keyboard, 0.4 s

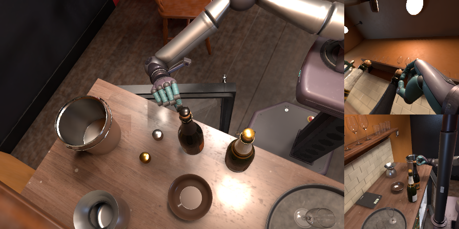R -70 653 277, 35 17 -92, 6 -99 -16, 0, tips 18 36 107, 20 52 106, 6 45 63, -10 43 56, -22 42 51. Camera 1855, -13 92 38, 99 14 0

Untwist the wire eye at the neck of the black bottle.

> l1 z8 thumb 0 -1 0 index -2 8 0 middle 0 -1 9 ring 0 -2 8 little 1 -2 7
